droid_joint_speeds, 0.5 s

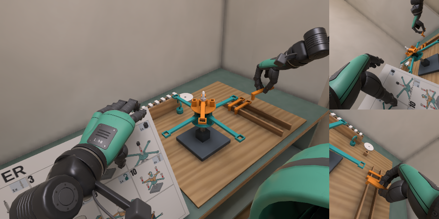R joints 113 86 -107 140 52 -70 68, 432 -268 166, 9 -2 -100, 99 -13 9, 6, tips 15 36 124, 23 57 125, 7 57 125, -9 40 58, -21 40 52. L joints -5 40 37 134 101 -67 -46, 404 250 267, 54 -39 -74, -34 70 -62, 96, tips 15 12 123, 21 -106 124, 4 -106 125, -13 -107 122, -28 -104 102. Torso joints 253. Base. Camera 75 360 565, 70 -43 -57, -57 -82 -9

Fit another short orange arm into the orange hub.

[0.14, -1.19, 0.16, -0.42, 0.35, -0.86, 1.17, 1.00, 0.000, 0.000, 0.000, 0.000, 0.000, 0.000, 0.000, 0.000, 0.000, 0.000, 0.000, 0.000, 0.000, 0.000, 0.000, 0.00, 0.00, 0.01, 0.01, 0.00, 0.00, 0.00, 0.00, 0.000, 0.000, 0.000, 0.000, 0.000, 0.000, 0.000, 0.000, 0.000, 0.000, 0.000, 0.000, 0.000, 0.000, 0.000, 0.000, 0.000, 0.000, 0.000]
